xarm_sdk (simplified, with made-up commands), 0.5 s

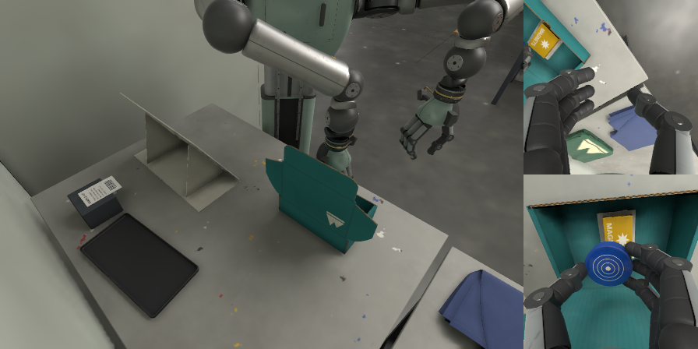R 437 75 936, 0 -2 -100, 69 73 -1, 52, tips 0 -37 145, 23 25 147, 0 32 146, -23 20 146. L 433 309 1056, 9 -8 -99, -3 100 -8, 40, tips 0 30 145, 23 -28 146, 0 -28 146, -23 -28 146. Base. Camera 1036 -111 1583, -71 -1 -71, 1 100 -3
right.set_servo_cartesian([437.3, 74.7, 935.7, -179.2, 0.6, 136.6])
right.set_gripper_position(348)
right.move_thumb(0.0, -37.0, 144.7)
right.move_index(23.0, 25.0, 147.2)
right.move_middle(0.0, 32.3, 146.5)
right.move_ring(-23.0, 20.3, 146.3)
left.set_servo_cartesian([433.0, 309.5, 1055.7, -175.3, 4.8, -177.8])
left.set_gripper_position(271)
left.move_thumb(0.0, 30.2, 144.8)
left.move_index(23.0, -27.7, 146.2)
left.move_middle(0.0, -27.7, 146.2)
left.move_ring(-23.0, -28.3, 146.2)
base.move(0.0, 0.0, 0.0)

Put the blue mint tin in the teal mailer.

right.set_servo_cartesian([449.4, 85.1, 865.3, -179.8, 0.6, 136.7])
right.set_gripper_position(250)
right.move_thumb(0.0, -21.3, 141.7)
right.move_index(23.0, 14.8, 144.8)
right.move_middle(0.0, 24.8, 145.4)
right.move_ring(-23.0, 14.0, 144.4)
left.set_servo_cartesian([433.0, 308.9, 1055.8, -175.4, 4.8, -177.8])
left.set_gripper_position(273)
left.move_thumb(0.0, 30.0, 144.4)
left.move_index(23.0, -27.8, 146.2)
left.move_middle(0.0, -28.3, 145.9)
left.move_ring(-23.0, -28.4, 146.1)
base.move(0.1, -0.1, 0.0)
